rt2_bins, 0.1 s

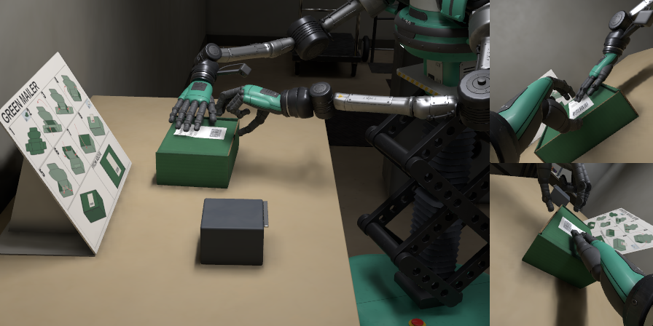R 654 -21 812, 15 27 -95, 42 86 30, 30, tips 56 104 74, 27 143 97, 4 154 101, -18 145 97, -40 123 85. L 606 99 888, 56 -37 -74, -62 41 -67, 50, tips 15 -14 125, 24 -79 125, 6 -79 125, -10 -40 66, -21 -39 60. Base. Camera 1050 1615 1446, -28 -88 -39, -96 29 2

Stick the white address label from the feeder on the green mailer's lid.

0 128 128 128 128 128 128 216 128 128 128 128 128 128 128 128 128 128 128 128 128 128 128 128 128 120 128 128 128 123 128 128 128 128 128 128 128 128 128 128 128 128 128 128 128 128 128 128
